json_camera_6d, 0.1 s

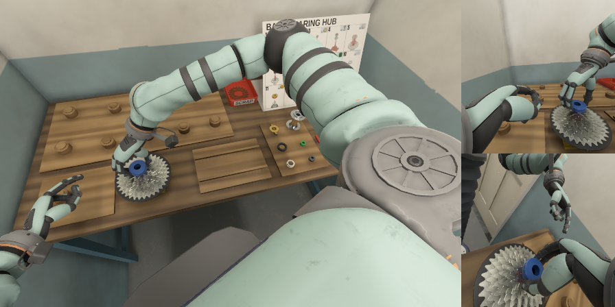R -245 37 528, -4 53 85, -84 44 -31, 38, tips 13 15 104, 18 65 105, 3 65 105. L -317 101 442, 43 -6 90, 60 77 -23, 0, tips 27 -66 80, 24 -92 102, 4 -34 54. Base. Camera 579, 5 -54 -84
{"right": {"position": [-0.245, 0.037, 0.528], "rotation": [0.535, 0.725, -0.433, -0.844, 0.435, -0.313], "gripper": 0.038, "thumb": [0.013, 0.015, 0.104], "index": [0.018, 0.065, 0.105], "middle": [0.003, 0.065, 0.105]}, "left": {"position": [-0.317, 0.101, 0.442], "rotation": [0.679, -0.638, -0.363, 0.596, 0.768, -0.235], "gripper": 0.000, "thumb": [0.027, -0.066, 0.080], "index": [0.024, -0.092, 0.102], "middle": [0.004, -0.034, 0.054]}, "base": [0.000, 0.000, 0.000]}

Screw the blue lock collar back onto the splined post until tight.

{"right": {"position": [-0.244, 0.038, 0.528], "rotation": [0.197, 0.831, -0.521, -0.980, 0.147, -0.137], "gripper": 0.022, "thumb": [0.015, 0.028, 0.102], "index": [0.017, 0.055, 0.104], "middle": [0.003, 0.061, 0.104]}, "left": {"position": [-0.317, 0.101, 0.443], "rotation": [0.679, -0.638, -0.362, 0.596, 0.768, -0.235], "gripper": 0.000, "thumb": [0.027, -0.066, 0.080], "index": [0.024, -0.091, 0.102], "middle": [0.004, -0.034, 0.054]}, "base": [0.000, 0.000, 0.000]}
